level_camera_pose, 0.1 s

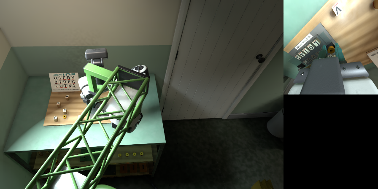R -290 1179 801, 0 100 0, -93 0 38, 29. Base. Camera 1266, 4 79 61, 100 -6 0
R427795450500600500407500538029 B500500500

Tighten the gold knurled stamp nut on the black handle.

R427795450500600500424500565016
